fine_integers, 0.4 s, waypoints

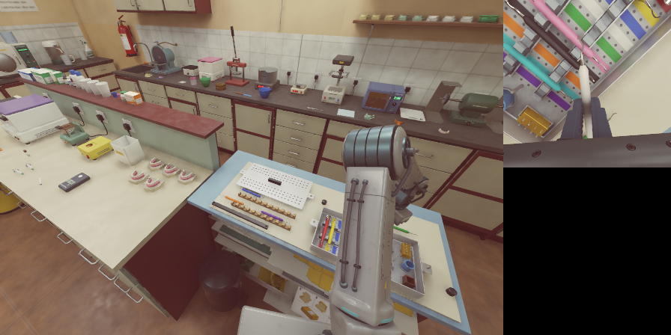R 522 -238 81, 1 0 -100, 86 51 0, 10. Base. Camera 7 165 725, 75 14 -64, 18 -98 0
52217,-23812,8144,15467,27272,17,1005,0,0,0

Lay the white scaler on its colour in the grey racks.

48321,-14947,7378,7623,30477,-6,4,3,0,-5
